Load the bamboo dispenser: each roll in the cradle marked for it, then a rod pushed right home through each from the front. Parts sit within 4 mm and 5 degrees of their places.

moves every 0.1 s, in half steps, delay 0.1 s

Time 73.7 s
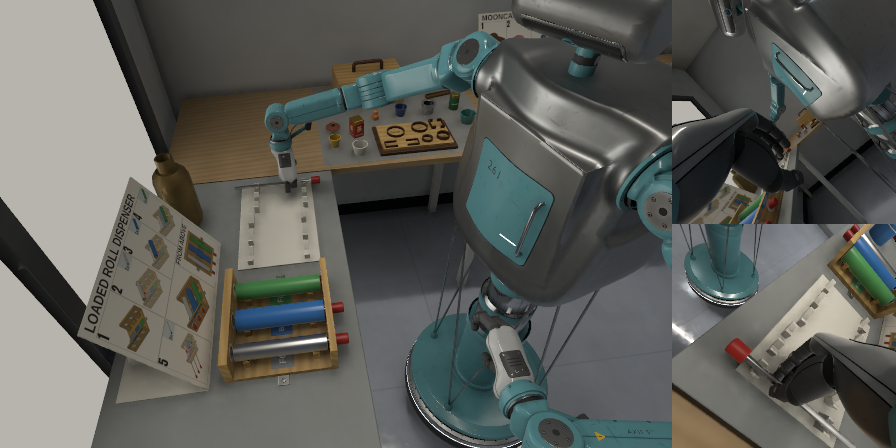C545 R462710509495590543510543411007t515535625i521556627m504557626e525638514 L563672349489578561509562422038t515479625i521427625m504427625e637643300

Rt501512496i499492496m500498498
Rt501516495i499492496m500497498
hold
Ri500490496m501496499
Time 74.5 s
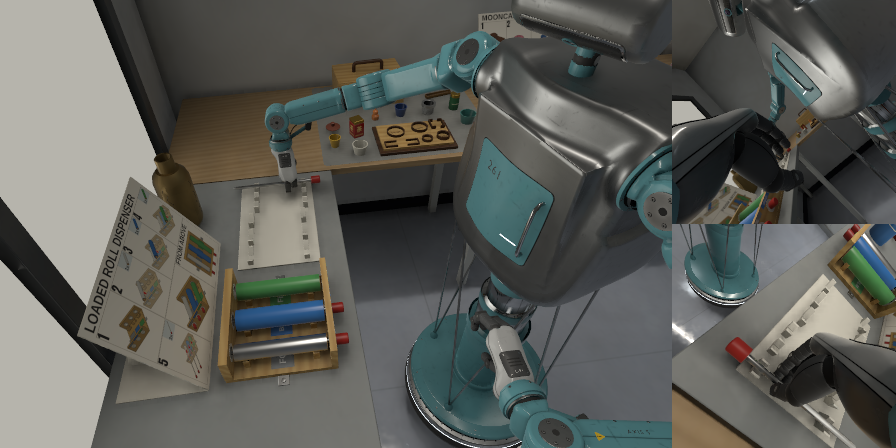C545 R462710510495590543510544411004t515537624i522555626m504556626e525637514 L563672349489578561509562422038t515479625i521427625m504427625e637643300

R509460495
R517458486
R527470476494500499500
R537484466485500497500
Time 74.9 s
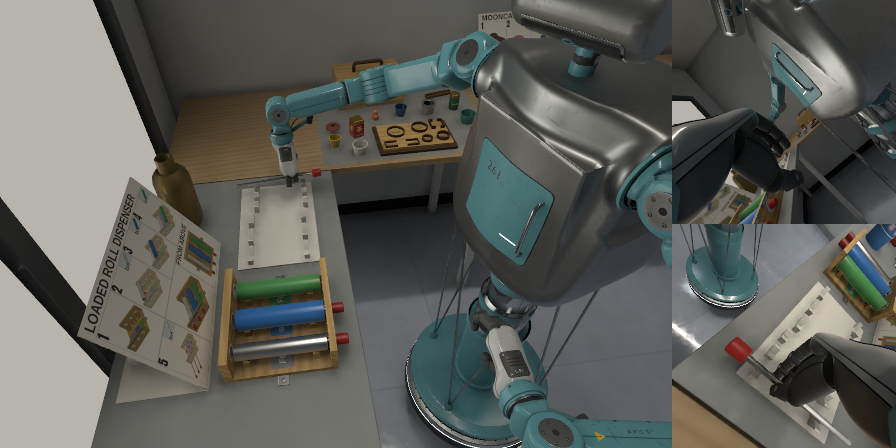C545 R464702508495590543510543411004t515536624i522555626m504557626e529635520 L563672349489578561509562422038t515479625i521427625m504427625e637643300

R549496453476500496500
R564500439472500497500e542492540
R573502431469500497500
R577502426469500497500t502514496m500494497
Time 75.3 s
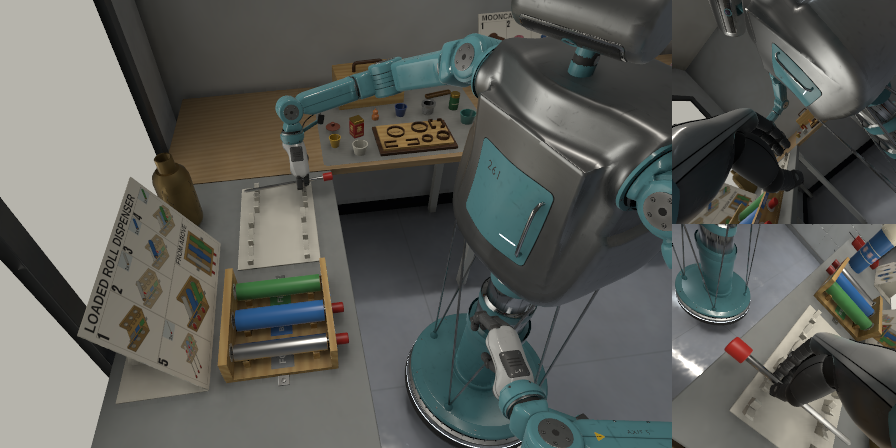C545 R476701496497596528511528405004t515536624i522555626m504557626e538633528 L563672349489578561509562422038t515479625i521427625m504427625e637644300

R577502426469500497500
R577502426469500497500
R575502427468500495500
R575502427468500495500
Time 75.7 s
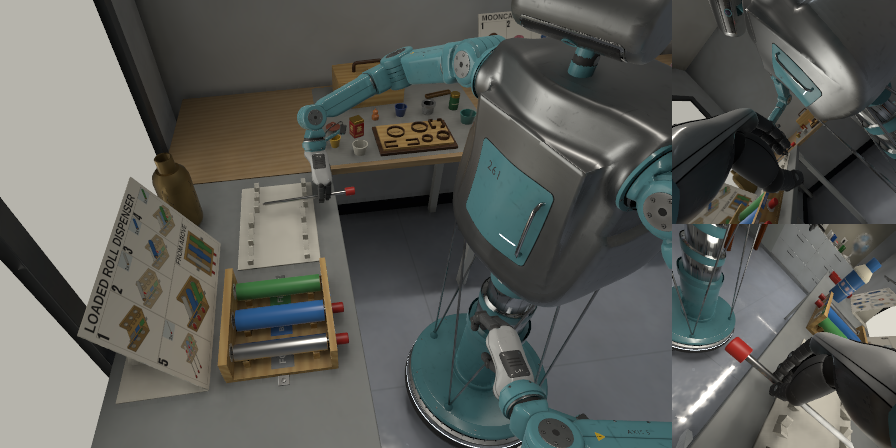C545 R492702480499600507512507401004t516536625i522555626m504556626e546632534 L563672349489578561509562422038t515479625i521427625m504427625e637643300

R577504426468500498500
R577504426469500497500
R575504427469500497500
R574504426469500497500
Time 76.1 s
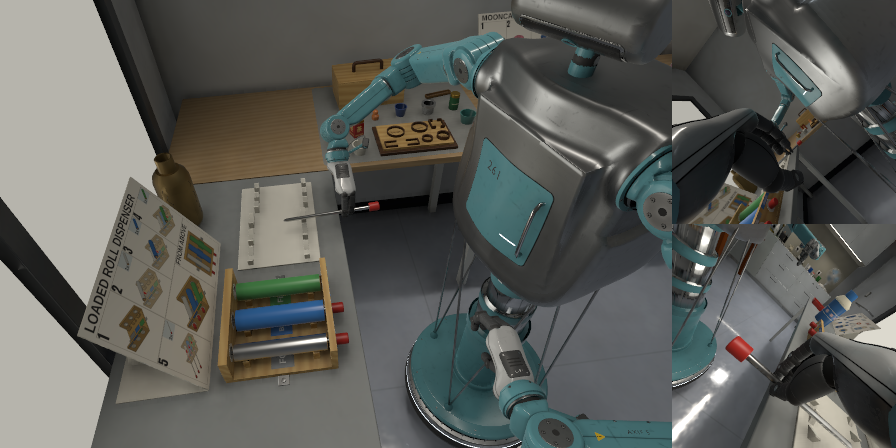C545 R508703464502599485511484402004t516536625i522554626m504556625e554635536 L563672349489578561509562422038t515479625i521427625m504427625e637643300

R577504426469500497500
R577504426469500497500e547538488
R575504427469500497500
R574504426469500497500
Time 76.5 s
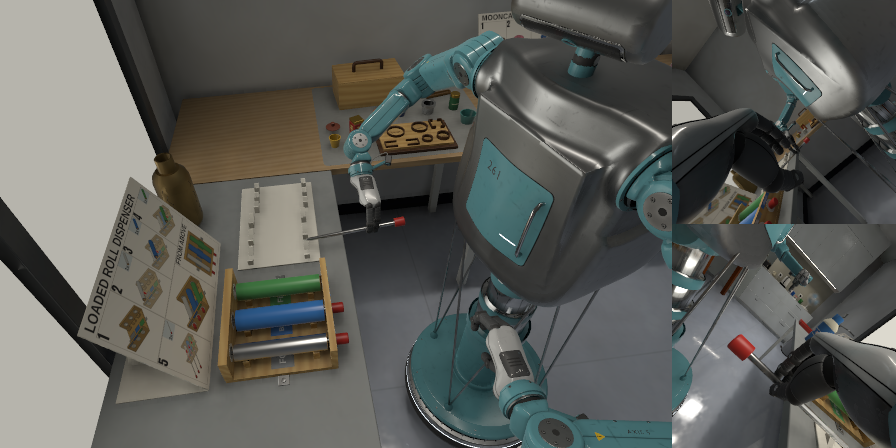C545 R524703448504593463511463408003t516537625i522554626m504556625e564643534 L563672349489578561509562422038t515479625i521427625m504427625e637643300

R569506430472500497500
R557504434472500497500
R539506430478498497500
R525508419
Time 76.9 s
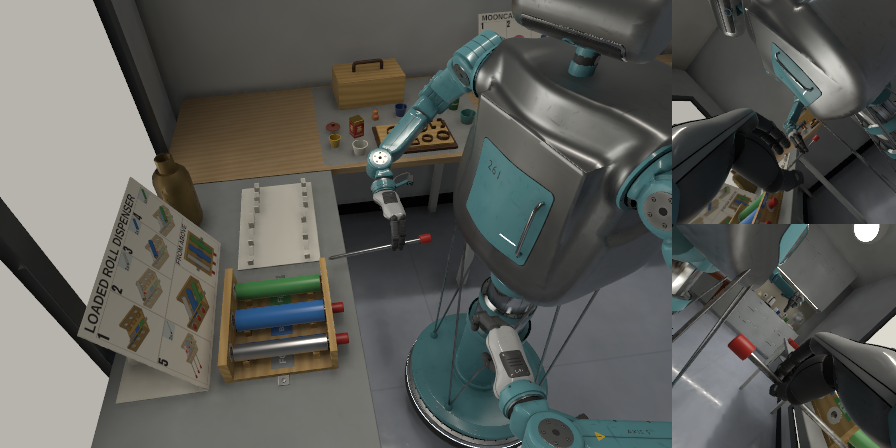C545 R538704433507583445509445417003t516537625i522554626m504556625e574654526 L563672349489578561509562422038t515479625i521427625m504427625e637643300

R510508420
R501504438t503513496
R499502463
R499502486
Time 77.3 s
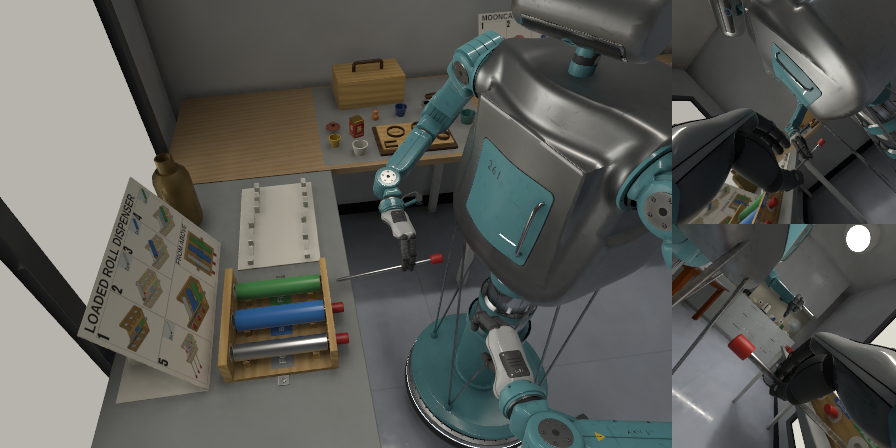C545 R540705418507582443510443419003t516537625i522554626m504555625e571660519 L563672349489578561509562422038t515479625i521427625m504427625e637643300

hold
R498500501
hold
hold
hold
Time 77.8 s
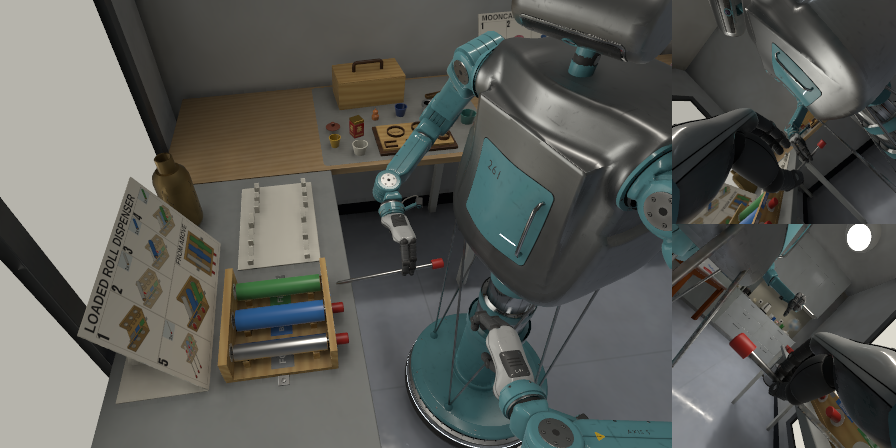C545 R540705417507582443510443419003t517537625i522554626m504555625e571660519 L563672349489578561509562422038t515479625i521427625m504427625e637643300

R496500498499502506500
R489500496499504511500
R486500496498502514500
R485502497499502511500
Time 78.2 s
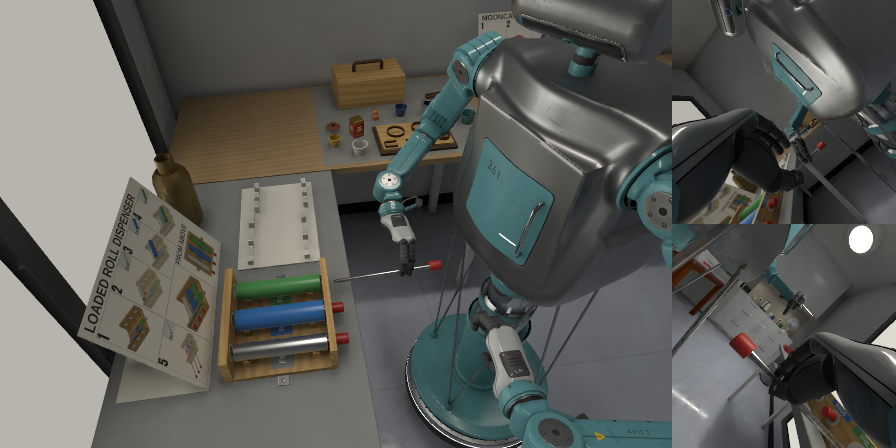C545 R538706417501582443512443419003t517537625i522554626m504555625e572661518 L563672349489578561509562422038t515479625i521427625m504427625e637643300

R479502496499502508500
R478500497
R486498498e484500500
hold
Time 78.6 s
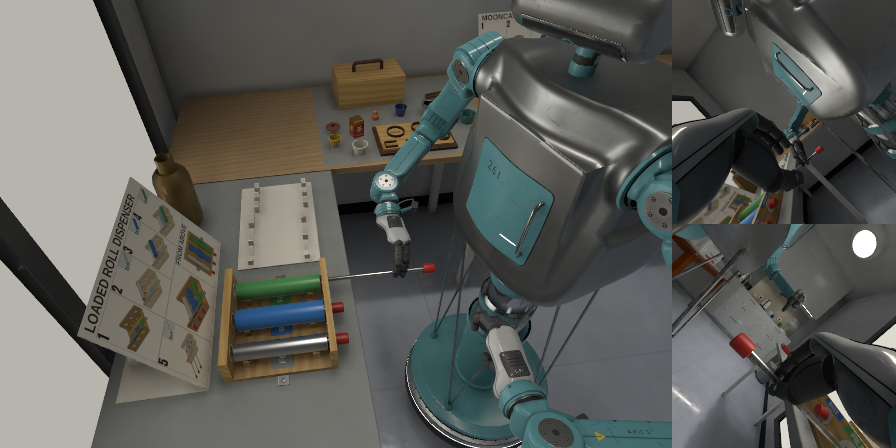C545 R534706416497582442514443419003t517537625i522554626m504555625e570662517 L563672349489578561509562422038t515479625i521427625m504427625e637643300

R500500500t501514496m500496498
hold
hold
R475500497t501517494i498489496m500495498
